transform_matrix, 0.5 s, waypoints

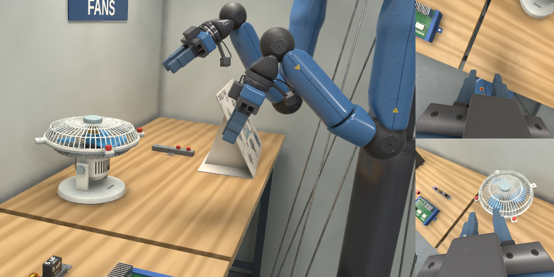R 497 -110 1226, 76 19 -62, 24 -97 0, 30. L 388 137 1108, 36 -9 -93, -24 -97 0, 32. Base. Camera 671 1095 1376, -23 -94 -27, -97 21 8
right matrix: 0.603 0.244 0.759 0.497 0.149 -0.970 0.193 -0.110 0.784 -0.003 -0.621 1.226; gripper: 0.030
left matrix: 0.902 -0.244 0.357 0.388 -0.227 -0.970 -0.089 0.137 0.368 0.000 -0.930 1.108; gripper: 0.032
base: 0.000 0.000 0.000

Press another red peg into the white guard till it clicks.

base: 0.000 0.007 -0.168
